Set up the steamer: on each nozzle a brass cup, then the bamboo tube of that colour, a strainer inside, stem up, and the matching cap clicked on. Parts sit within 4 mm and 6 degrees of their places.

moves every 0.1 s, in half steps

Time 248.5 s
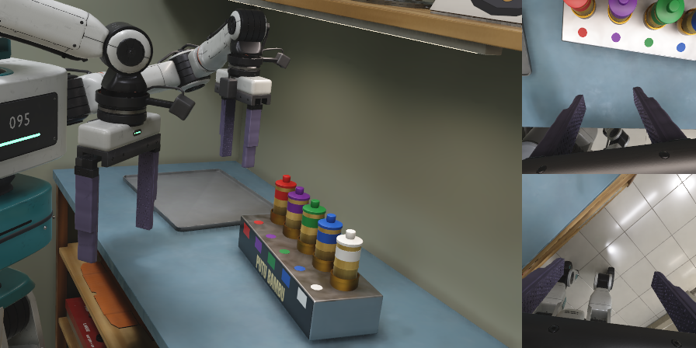C517 R457598466500600500463500407128e390514437 L493597578500600500560500420070e460563637

hold
hold
hold
hold
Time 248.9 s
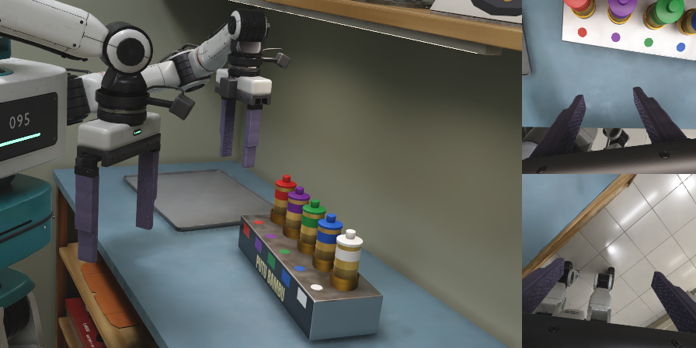C517 R457598466500600500463500407128e390514437 L493597578500600500560500420070e460563636

hold
hold
hold
hold
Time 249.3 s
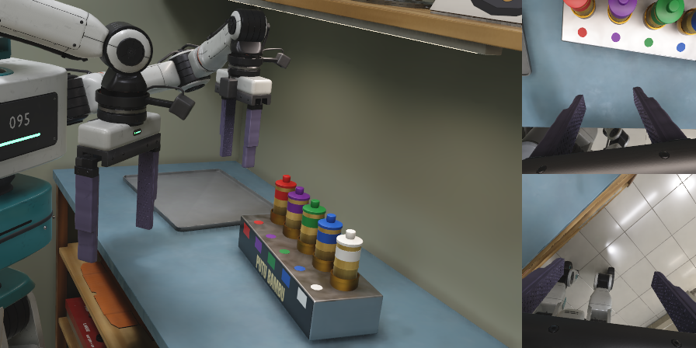C517 R457598466500600500463500407128e390514437 L493597578500600500560500420070e460563637

done
